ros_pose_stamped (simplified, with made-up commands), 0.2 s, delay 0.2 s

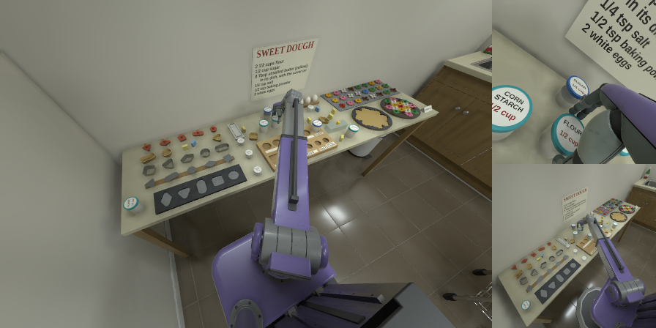R 694 -419 67, 0 0 -100, 98 -19 0, 62, tips 15 8 122, 24 85 123, 6 86 123, -8 31 78, -18 32 70. Base. Camera 22 136 722, 53 -27 -80, -45 -89 0
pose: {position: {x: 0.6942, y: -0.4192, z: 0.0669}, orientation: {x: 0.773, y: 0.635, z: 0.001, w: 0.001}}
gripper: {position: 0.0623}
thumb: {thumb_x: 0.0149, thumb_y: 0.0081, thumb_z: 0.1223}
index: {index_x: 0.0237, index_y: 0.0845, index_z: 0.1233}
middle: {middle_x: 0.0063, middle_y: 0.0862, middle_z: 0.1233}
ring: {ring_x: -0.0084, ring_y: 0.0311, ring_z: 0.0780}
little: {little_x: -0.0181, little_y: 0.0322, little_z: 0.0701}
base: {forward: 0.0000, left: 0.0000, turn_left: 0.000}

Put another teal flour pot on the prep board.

pose: {position: {x: 0.6939, y: -0.4191, z: 0.0598}, orientation: {x: 0.773, y: 0.635, z: 0.001, w: 0.001}}
gripper: {position: 0.0543}
thumb: {thumb_x: 0.0150, thumb_y: 0.0126, thumb_z: 0.1223}
index: {index_x: 0.0237, index_y: 0.0839, index_z: 0.1229}
middle: {middle_x: 0.0063, middle_y: 0.0785, middle_z: 0.1224}
ring: {ring_x: -0.0089, ring_y: 0.0306, ring_z: 0.0778}
little: {little_x: -0.0178, little_y: 0.0325, little_z: 0.0706}
